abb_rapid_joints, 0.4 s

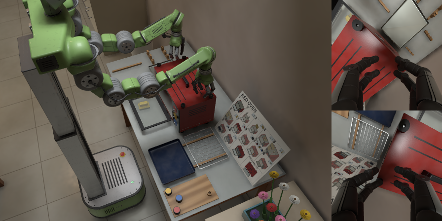R joints 0 28 41 42 123 144 8, 637 -199 299, -1 0 -100, -41 91 0, 34, tips 18 -25 146, 18 25 147, -18 24 146, -18 -25 147. L joints -6 27 40 45 121 147 -9, 632 142 300, 0 -1 -100, 72 70 0, 35, tips 18 25 146, 18 -26 147, -18 -25 147, -18 25 147. Torso joints 837. Base. Camera 98 -1133 1442, 21 60 -77, 93 -37 -5
T_ROB_R: MoveAbsJ [0.1,27.7,41.3,42.3,122.6,144.5,8.3], vmax, fine, tool0;
T_ROB_R: g_MoveTo 34.1;
T_ROB_R: Set_thumb [18.0,-24.9,146.2];
T_ROB_R: Set_index [18.4,25.2,146.9];
T_ROB_R: Set_middle [-18.4,24.2,146.2];
T_ROB_R: Set_ring [-18.4,-24.6,146.6];
T_ROB_L: MoveAbsJ [-5.7,27.4,39.8,45.4,121.3,146.6,-9.0], vmax, fine, tool0;
T_ROB_L: g_MoveTo 34.5;
T_ROB_L: Set_thumb [18.4,25.0,146.4];
T_ROB_L: Set_index [18.4,-25.5,146.9];
T_ROB_L: Set_middle [-18.4,-24.5,146.6];
T_ROB_L: Set_ring [-18.4,24.6,146.7];
Set_torso [836.7];
Set_base [0.0,0.0,0.0];

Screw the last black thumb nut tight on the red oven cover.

T_ROB_R: MoveAbsJ [0.1,31.7,36.7,40.9,124.9,141.4,10.6], vmax, fine, tool0;
T_ROB_R: g_MoveTo 34.3;
T_ROB_R: Set_index [18.4,24.9,146.8];
T_ROB_R: Set_middle [-18.4,24.5,146.2];
T_ROB_R: Set_ring [-18.4,-24.8,146.7];
T_ROB_L: MoveAbsJ [-5.6,31.3,35.3,44.1,123.6,143.6,-6.8], vmax, fine, tool0;
T_ROB_L: g_MoveTo 34.7;
T_ROB_L: Set_thumb [18.4,25.4,146.4];
T_ROB_L: Set_index [18.4,-26.0,146.7];
T_ROB_L: Set_middle [-18.4,-24.3,146.3];
T_ROB_L: Set_ring [-18.4,24.9,146.8];
Set_base [-89.0,-1.1,0.1];
